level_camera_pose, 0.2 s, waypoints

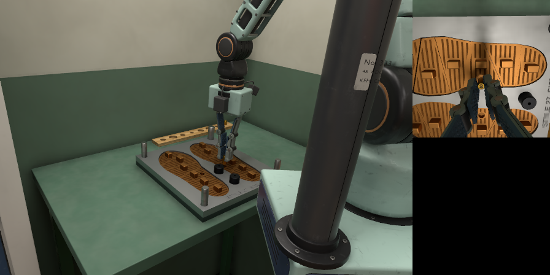R 73 365 759, 0 100 0, 80 0 -60, 11. Base. Camera 1284, 2 39 92, 100 -5 0
R518591440500600500580500440011 B500500500

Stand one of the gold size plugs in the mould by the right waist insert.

R518592440500600501580500440000
